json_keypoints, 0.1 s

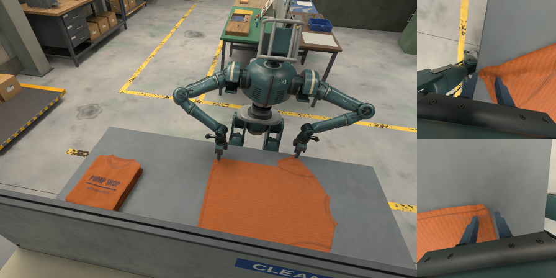R 310 -227 835, 0 1 -100, -100 1 0, 36. L 196 256 835, -1 -1 -100, 100 -2 -1, 38. Base. Camera 1263 -160 1906, -71 -10 -70, -17 98 3
{"right": {"points": [310.1, -228.1, 955.0, 337.4, -227.7, 834.8, 281.8, -227.3, 835.1]}, "left": {"points": [197.7, 256.8, 955.2, 225.0, 254.9, 834.8, 166.9, 256.3, 835.6]}, "base": [0.0, 0.0, 0.000]}

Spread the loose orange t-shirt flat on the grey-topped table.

{"right": {"points": [311.1, -226.2, 948.9, 338.4, -224.8, 828.8, 282.8, -224.4, 829.1]}, "left": {"points": [195.7, 255.7, 949.2, 223.0, 253.9, 828.8, 165.0, 255.3, 829.6]}, "base": [-0.2, 0.1, 0.000]}
